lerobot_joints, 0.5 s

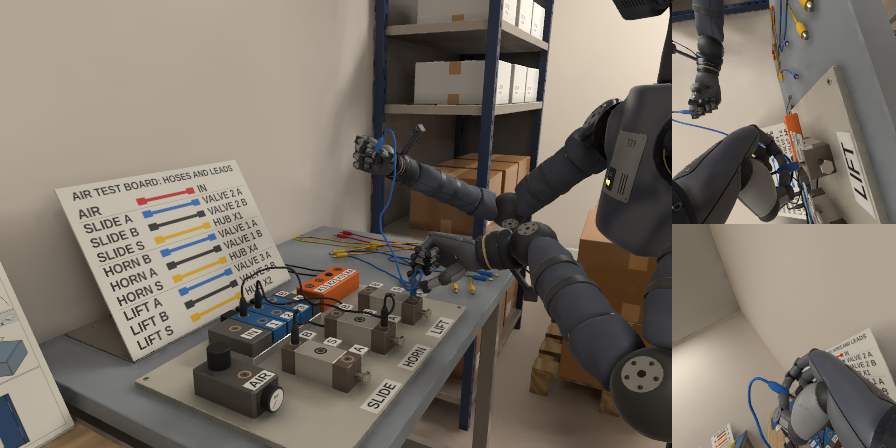R joints 34 33 -22 95 134 -41 -3, 562 -94 1137, -19 98 6, 89 15 44, 0, tips 18 36 106, 19 56 108, 7 45 63, -10 43 56, -22 42 51. L joints 27 40 -63 136 -17 -68 -5, 477 98 920, 82 33 -48, -42 91 -9, 1, tips 16 -34 107, 18 -55 109, 6 -46 63, -10 -43 56, -22 -42 51. Torso joints 676. Base. Camera 448 938 1251, 18 -95 -25, -98 -19 0
{"right_j1.pos": 33.9, "right_j2.pos": 32.8, "right_j3.pos": -21.8, "right_j4.pos": 94.7, "right_j5.pos": 133.5, "right_j6.pos": -40.9, "right_j7.pos": -3.3, "right_grip.pos": 0, "right_thumb_x.pos": 17.6, "right_thumb_y.pos": 35.8, "right_thumb_z.pos": 105.5, "right_index_x.pos": 18.6, "right_index_y.pos": 55.8, "right_index_z.pos": 108.0, "right_middle_x.pos": 6.7, "right_middle_y.pos": 44.8, "right_middle_z.pos": 62.9, "right_ring_x.pos": -10.1, "right_ring_y.pos": 43.4, "right_ring_z.pos": 55.6, "right_little_x.pos": -22.0, "right_little_y.pos": 41.8, "right_little_z.pos": 50.8, "left_j1.pos": 27.2, "left_j2.pos": 40.0, "left_j3.pos": -62.8, "left_j4.pos": 135.5, "left_j5.pos": -17.1, "left_j6.pos": -68.3, "left_j7.pos": -4.9, "left_grip.pos": 1, "left_thumb_x.pos": 16.5, "left_thumb_y.pos": -34.5, "left_thumb_z.pos": 106.8, "left_index_x.pos": 18.5, "left_index_y.pos": -55.0, "left_index_z.pos": 109.1, "left_middle_x.pos": 6.4, "left_middle_y.pos": -45.6, "left_middle_z.pos": 62.5, "left_ring_x.pos": -10.4, "left_ring_y.pos": -43.3, "left_ring_z.pos": 56.0, "left_little_x.pos": -22.2, "left_little_y.pos": -42.0, "left_little_z.pos": 50.7, "t1.pos": 676.2, "forward.pos": 0.0, "left.pos": 0.0, "turn_left.pos": 0.0}

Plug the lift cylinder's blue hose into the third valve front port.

{"right_j1.pos": 34.1, "right_j2.pos": 32.7, "right_j3.pos": -21.9, "right_j4.pos": 94.4, "right_j5.pos": 133.5, "right_j6.pos": -41.0, "right_j7.pos": -3.3, "right_grip.pos": 0, "right_thumb_x.pos": 21.6, "right_thumb_y.pos": 53.8, "right_thumb_z.pos": 95.5, "right_index_x.pos": 24.0, "right_index_y.pos": 35.8, "right_index_z.pos": 92.1, "right_middle_x.pos": 6.7, "right_middle_y.pos": 44.9, "right_middle_z.pos": 62.9, "right_ring_x.pos": -10.2, "right_ring_y.pos": 43.7, "right_ring_z.pos": 55.4, "right_little_x.pos": -21.6, "right_little_y.pos": 41.8, "right_little_z.pos": 50.8, "left_j1.pos": 25.4, "left_j2.pos": 40.5, "left_j3.pos": -63.4, "left_j4.pos": 133.6, "left_j5.pos": -19.5, "left_j6.pos": -65.9, "left_j7.pos": -3.7, "left_grip.pos": 0, "left_thumb_x.pos": 20.2, "left_thumb_y.pos": -57.6, "left_thumb_z.pos": 92.7, "left_index_x.pos": 23.5, "left_index_y.pos": -34.0, "left_index_z.pos": 93.1, "left_middle_x.pos": 6.4, "left_middle_y.pos": -45.4, "left_middle_z.pos": 61.9, "left_ring_x.pos": -10.5, "left_ring_y.pos": -43.4, "left_ring_z.pos": 56.1, "left_little_x.pos": -21.7, "left_little_y.pos": -42.0, "left_little_z.pos": 50.7, "t1.pos": 675.9, "forward.pos": 0.0, "left.pos": 0.0, "turn_left.pos": 0.0}
